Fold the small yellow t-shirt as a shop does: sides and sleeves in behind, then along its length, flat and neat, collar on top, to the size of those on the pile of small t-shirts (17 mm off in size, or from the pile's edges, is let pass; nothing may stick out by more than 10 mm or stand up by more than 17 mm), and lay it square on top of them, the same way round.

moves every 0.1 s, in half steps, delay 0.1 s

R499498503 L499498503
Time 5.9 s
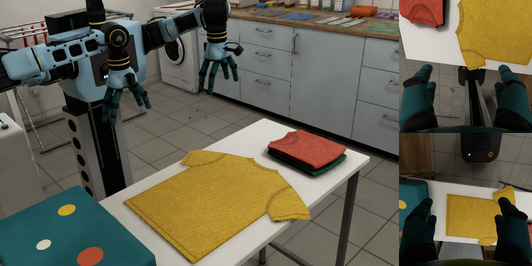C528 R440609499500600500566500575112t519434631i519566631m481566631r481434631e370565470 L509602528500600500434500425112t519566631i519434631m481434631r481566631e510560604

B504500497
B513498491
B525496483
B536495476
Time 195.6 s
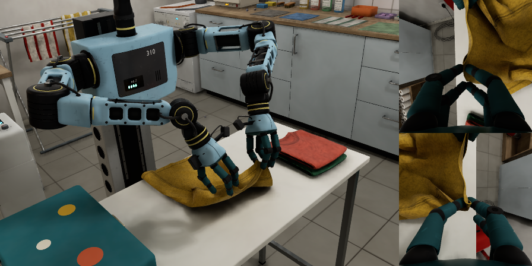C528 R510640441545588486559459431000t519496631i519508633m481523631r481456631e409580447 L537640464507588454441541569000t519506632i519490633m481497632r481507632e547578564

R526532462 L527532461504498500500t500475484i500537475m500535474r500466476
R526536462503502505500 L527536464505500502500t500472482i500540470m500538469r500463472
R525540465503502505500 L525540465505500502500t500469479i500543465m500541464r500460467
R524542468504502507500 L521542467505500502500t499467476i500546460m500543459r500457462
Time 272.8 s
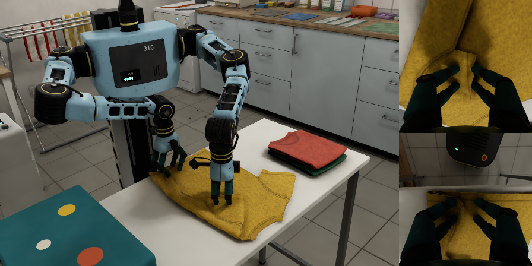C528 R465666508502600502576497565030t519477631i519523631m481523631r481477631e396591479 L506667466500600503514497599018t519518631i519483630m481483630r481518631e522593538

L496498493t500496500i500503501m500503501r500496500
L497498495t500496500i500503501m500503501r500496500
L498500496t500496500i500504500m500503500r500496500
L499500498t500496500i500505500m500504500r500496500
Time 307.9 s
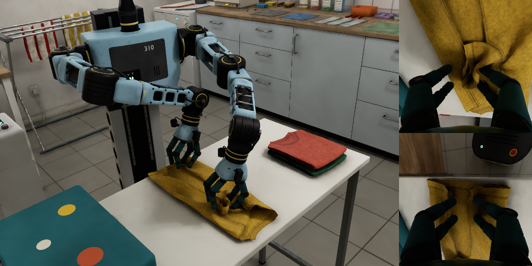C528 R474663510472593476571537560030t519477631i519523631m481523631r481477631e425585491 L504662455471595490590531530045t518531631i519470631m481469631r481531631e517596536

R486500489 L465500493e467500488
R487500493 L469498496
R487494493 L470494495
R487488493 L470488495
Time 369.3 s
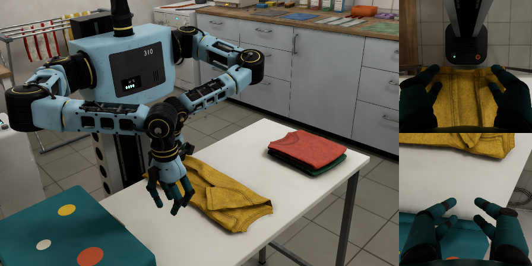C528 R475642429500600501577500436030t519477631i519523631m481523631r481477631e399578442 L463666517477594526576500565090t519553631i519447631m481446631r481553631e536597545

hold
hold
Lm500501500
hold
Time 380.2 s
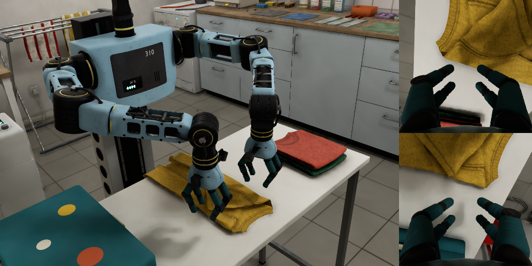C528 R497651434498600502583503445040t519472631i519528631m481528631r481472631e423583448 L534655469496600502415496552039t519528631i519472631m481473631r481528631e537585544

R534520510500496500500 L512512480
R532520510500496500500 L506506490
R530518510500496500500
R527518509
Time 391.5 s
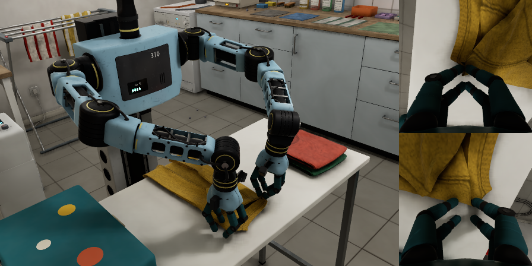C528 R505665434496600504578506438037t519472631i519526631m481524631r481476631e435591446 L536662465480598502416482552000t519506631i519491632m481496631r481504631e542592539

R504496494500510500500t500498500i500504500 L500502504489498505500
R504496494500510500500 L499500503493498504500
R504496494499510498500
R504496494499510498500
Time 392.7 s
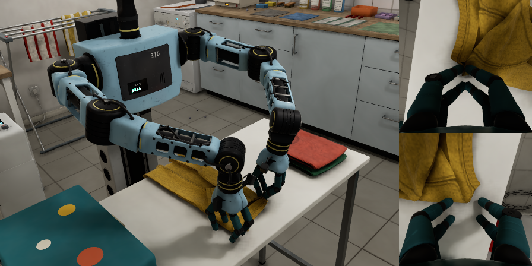C528 R508664431496600504569506428042t519471631i519530631m481529631r481471631e438592448 L536662465478597497416482551000t519506631i519491632m481496631r481504631e544592542

hold
R498502501
R500504500
R501508502
R502510504
R502510504
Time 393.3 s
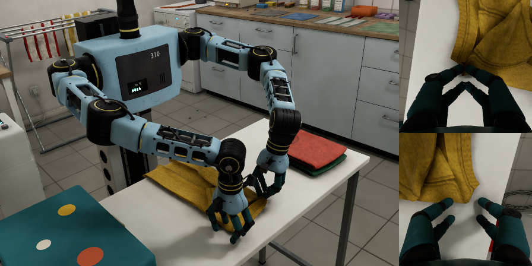C528 R508665431496600504569506428042t519471631i519530631m481529631r481471631e438593449 L536662465478597497416482551000t519506631i519491632m481496631r481504631e544592542

R504510503
R501510502
R501508502
hold
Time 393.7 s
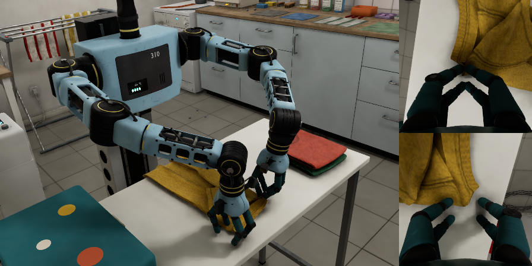C528 R509667431496600504569506428042t519471631i519530631m481529631r481471631e440594450 L536662465478597497416482551000t519506631i519491632m481496631r481504631e544592542

hold
R499502503
hold
Ri500499500m500501500
hold
R496502505t500505500i500495500m500495500r500505500
R493502508
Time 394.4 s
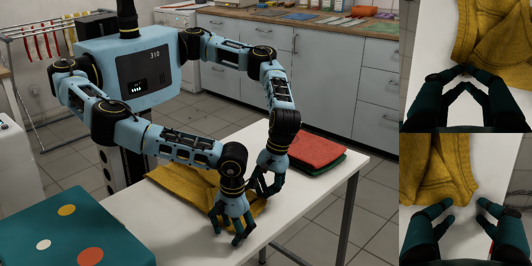C528 R509667431496600504569505428042t519471631i519529631m481528631r481471631e440594450 L536662465478597497416482551000t519506631i519491632m481496631r481504631e544592542

R489502510r500505500
R488502511t500505500i500495500m500495500r500505500
R489502510t500504500i500495500m500495500r500505500
R489502510t500504500m500495500r500505500
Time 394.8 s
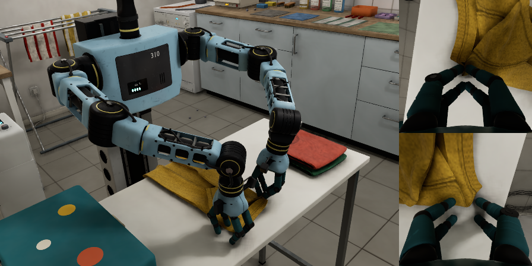C528 R508667432496600504569505428030t519477631i519524631m481523631r481477631e438594449 L536662465478597497416482551000t519506631i519491632m481496631r481504631e544592542

R489502510t500504501i500496500m500495500r500505500
R489502510t500503501i500496500m500495500r500505500
R491502509t500503501i500495500m500495500r500505500
R491502509t500504500m500495500r500505500
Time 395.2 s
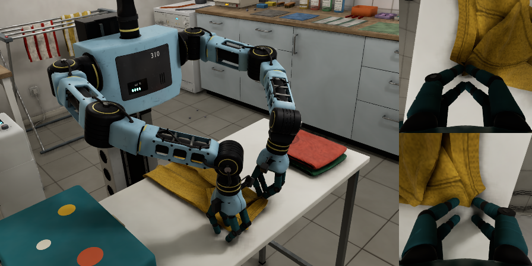C528 R507667433496600504569505428019t519484631i519519631m481517631r481483631e436593448 L536662465478597497416482551000t519506631i519491632m481496631r481504631e544592542

R491502509t500504500i500496500m500495500r500505500
Rt500503501i500495500m500495500r500505500
R492502506t500503501m500495500r500505500
Rt500503501i500495500m500495500r500505500
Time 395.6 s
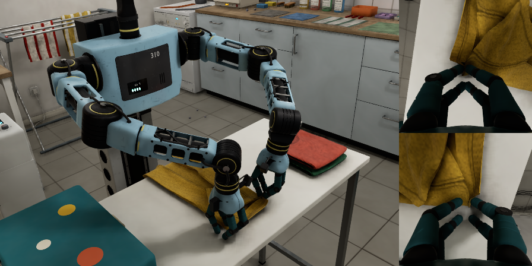C528 R506667434496600504569505428011t519489631i519516631m481512631r481488631e435593447 L536662465478597497416482551000t519506631i519491632m481496631r481504631e544592542

Rt500504500i500494500m500495500r500505500
Rt500505500m500495500r500505500
Rt500505500i500493499m500495500r500505500
Rt499500500i500492499m500495500r500506500
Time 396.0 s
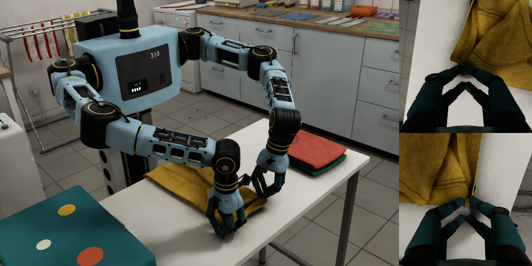C528 R506667434496600504569506428006t519492631i519514632m481507631r481493632e435593447 L536662465478597497416482551000t519506631i519491632m481496631r481504631e544592542

R498504501t500499500i500494499m500494500r500507500
Rt500502499i500496498m500495499r500505498
Rt500515493i500478488m500480488r500521487
Rt500526485i500463474m500464472r500536471
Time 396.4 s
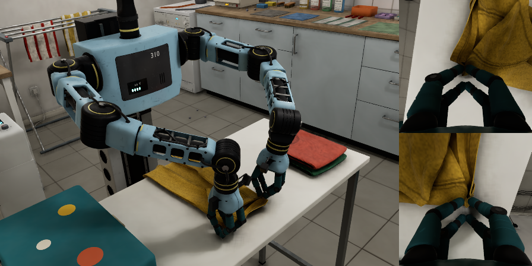C528 R506667434496600504569506428005t519491631i519512632m481507633r481494633e435593447 L536663465478597497416482551000t519506631i519491632m481496631r481504631e544592542

Rt500532477i500455461m500456457r500544457
Rm500457459r500543458
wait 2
R496494505500500496500 L498494501495504496500
R496486505500502491500 L498488501492510493500
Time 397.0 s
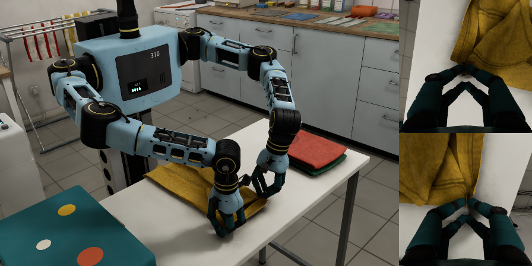C528 R506667434496600504569505428000t519494630i519509631m481505631r481496632e434593446 L536662465478598497416482551000t519506631i519491632m481496631r481504631e544592542

R493476504497502486500e467482479 L498480501487514488500
R491468505498502483500e461476477 L499476503486516487500
R490462507497502481500 L499472503484516486500
R489460510497502481500 L497470504483516484500
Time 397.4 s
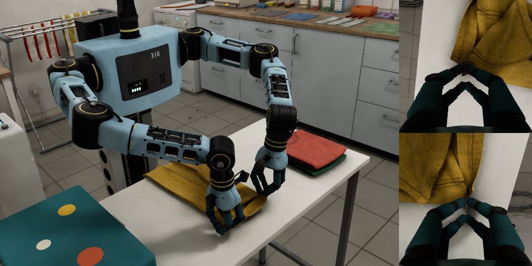C528 R505663435504600503568499427000t519494630i519509631m481505631r481496632e428589442 L536660465484598492419491559000t519506631i519491632m481496631r481504631e547589545

R489458510494502480500 L496468506483518484500
R489456510492502479500 L496466506482518482500
R488454511490502480500 L495462507481518480500
R488452513489502479500 L493462508478516480500
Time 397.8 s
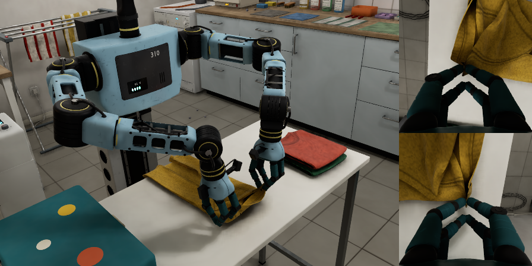C528 R504657436516599499567489427000t519494630i519510631m481505631r481496632e419586439 L536655465492598484425505566000t519506631i519491632m481496631r481504631e550586550

R486452516489502479500 L490460512478516480500
R484452517487502480500e466490490 L489460514478516480500e515472535
R485452519487502480500e455478491 L488460515478514480500e510478524
R483454520486502480500 L486460516479512481500e512476532
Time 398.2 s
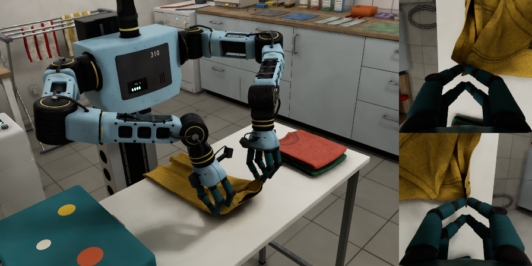C528 R502649438527596492564476427000t519494630i519510631m481505631r481496632e411583437 L535648467502596472433522571000t519506631i519490632m481496631r481504631e552582557

R481456521484500481500 L485462519480508483500e512478537
R481458521483500484500 L484460522480504483500
R482462522483500484500 L482464522481502485500
R482464522484500486500 L482464522484500486500
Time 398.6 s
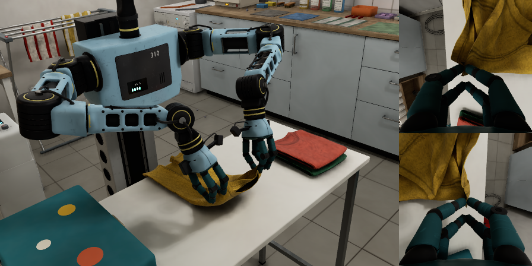C528 R500642441537591483560463430000t519494630i519510631m481505631r481496632e404579436 L533642469510591461439537570000t519506630i519490632m481496631r481504631e554578562

R482468522485500488500 L481468521484500486500
R481470521485500488500 L481470521485500488500
R481474521487500488500 L481474521487500488500
R481476521487500488500 L481476521488500490500
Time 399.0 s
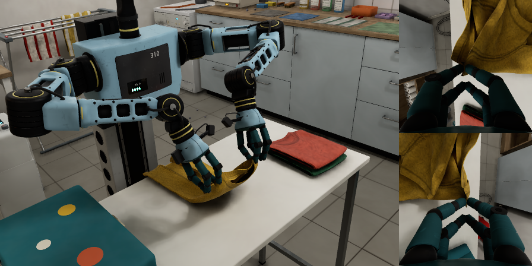C528 R497637444544586475557452433000t519494630i519510631m481505631r481496632e400578436 L531637472517586453443548567000t519505630i519490632m481496631r481504631e555577566

R483480520488500490500 L483478520488500490500
R486482516491500491500 L486482516489500492500
R490488512 L490488512
hold
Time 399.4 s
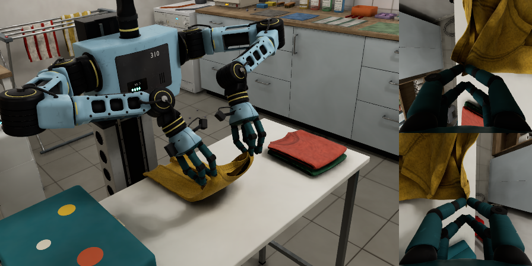C528 R495633447549582470554445437000t519494630i519510631m481505631r481496632e397577436 L528633475522582447445555563000t519505630i519490632m481496631r481504631e555576569

Rt500530479
hold
hold
hold
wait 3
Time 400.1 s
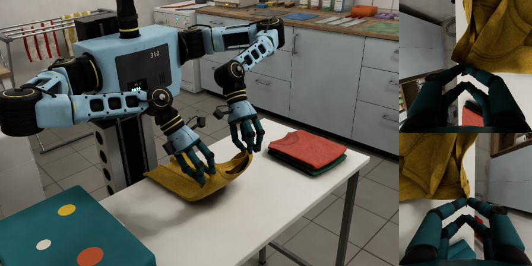C528 R494633447549582470554444437000t519494630i519510631m481505631r481496632e397577436 L528633475522582447446556563000t519505630i519490632m481496631r481504631e555576569

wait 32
B495500500
B485500500
L496496505499500498500 B471500500
L493494508 B459500500
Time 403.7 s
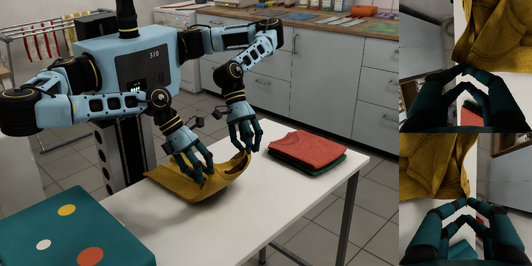C528 R491633451549582470554445437000t519494630i519510631m481505631r481496632e393577440 L525633479522582447446555563000t519505630i519490632m481496631r481504631e552576574

R494494510 B448500500
B440500500
B436500500
B436500500
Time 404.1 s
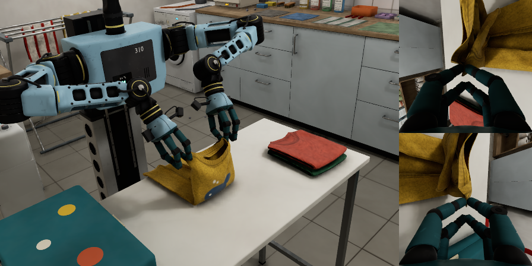C528 R475633470549582470554444437000t519494630i519510631m481505631r481496632e377577459 L508633498523582447446556563000t519505630i519490632m481496631r481504631e536576592

B439499500
B445499500
B454500500
B466500499
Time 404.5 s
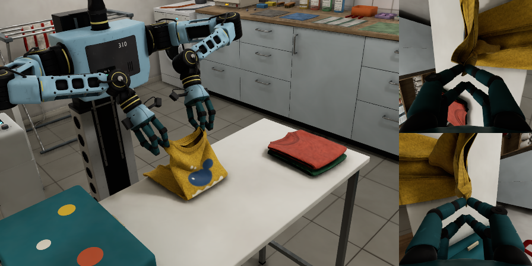C528 R459633488549582470554444437000t519494630i519510631m481505631r481496632e362577476 L492632516523581447446556563000t519505630i519490632m481496631r481504631e520576609

B479500500
hold
hold
hold
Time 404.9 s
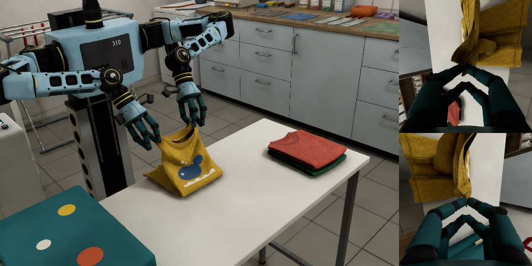C528 R456633492549582470554444437000t519494630i519510631m481505631r481496632e359577480 L489633520523582447446556563000t519505630i519490632m481496631r481504631e517576613

hold
hold
hold
hold
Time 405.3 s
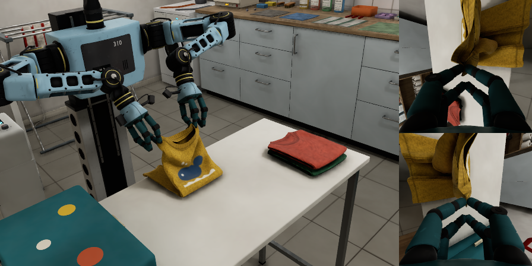C528 R456633492549582470554444437000t519494630i519510631m481505631r481496632e358577480 L489633520523581447446556563000t519505630i519490632m481496631r481504631e517576613

hold
hold
hold
hold
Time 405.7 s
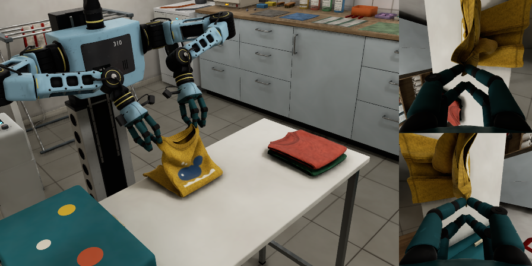C528 R456633491549582470554444437000t519494630i519510631m481505631r481496632e359577480 L490633520523582447446556563000t519505630i519490632m481496631r481504631e517576613

hold
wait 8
R500500500 L500500500
R504498498 L503500496 B498500500
R506498495 L506498495 B495500500
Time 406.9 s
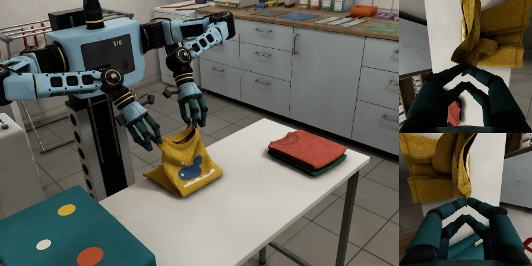C528 R456633491549582470554444437000t519494630i519510631m481505631r481496632e359577480 L490633520523582447446556563000t519505630i519490632m481496631r481504631e517576613

R509498491 L509498491 B492500500
R510498488 L512496489 B490500500
R514498484 L514498484 B489499500
R519498479 L519498479 B488499500
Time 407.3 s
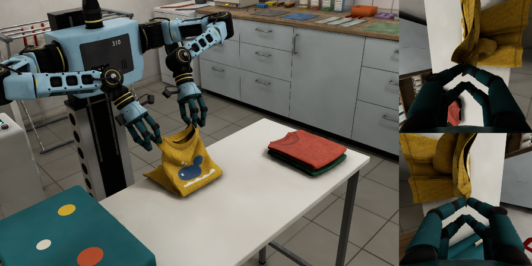C528 R456633492549582470554444437000t519494630i519510631m481505631r481496632e357577483 L489633521523582447446556563000t519505630i519490632m481496631r481504631e514576615

R521500476 L521500476 B486500500
R525500474 L523500475 B485500500
R525498474 L526498476 B484500500
R525498474 L525498474 B484499499
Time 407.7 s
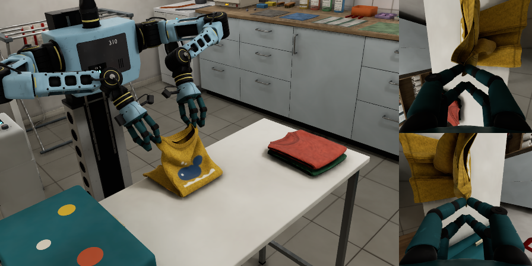C528 R456633492549582470554444437000t519494630i519510631m481505631r481496632e356578488 L489633521522582447446556563000t519505630i519490632m481496631r481504631e510577618

R524498472 L526498471 B484499499
R524500472 L524498472 B484499500
R524500472 L524498472 B485500500
R524498477 L524498477e494498480 B486500500
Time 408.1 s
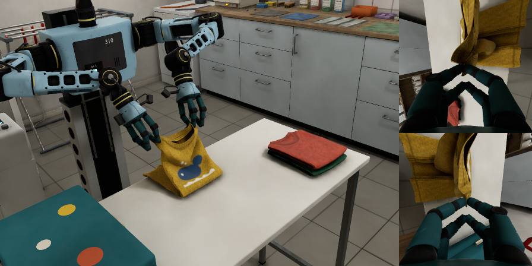C528 R455633492549582470554445437000t519494630i519510631m481505631r481496632e354578493 L488633521522582447446556563000t519505630i519490632m481496631r481504631e505577620

R522496477 L522498477e495494487 B487500500
R521498480e519496502 L519500479e495496485 B488500500
R516498483 L516498483 B490500500
R512498485 L513498486 B493500500
